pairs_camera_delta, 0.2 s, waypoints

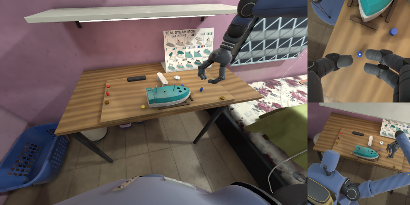R 317 -132 620, -25 78 57, -52 -61 60, 21, tips 0 -23 159, 15 21 160, -15 21 160. Base. Head 3 48. Camera 479, 0 -67 -74

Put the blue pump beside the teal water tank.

position x=+1 y=-1 z=+0 rotation rx=+4.5 ry=+7.2 rz=-2.4 thumb thumb_x=+0 thumb_y=+0 thumb_z=+0 index index_x=+0 index_y=+0 index_z=+0 middle middle_x=+0 middle_y=+0 middle_z=+0 | base forward=+0 left=+0 turn_left=+0.0
